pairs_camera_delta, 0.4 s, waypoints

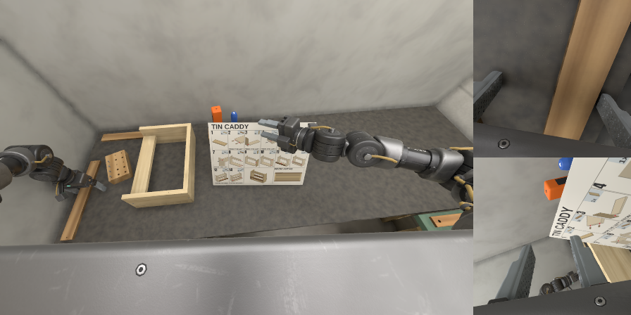R 93 -99 592, -74 -32 60, 27 67 69, 42. L -671 148 791, 0 52 85, -99 9 -6, 110. Base. Camera 764, 0 -53 -85

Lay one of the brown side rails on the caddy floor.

R: position x=+0 y=+0 z=+0 | L: position x=+0 y=-1 z=+0 grip=-46 | base forward=+0 left=+0 turn_left=+0.0
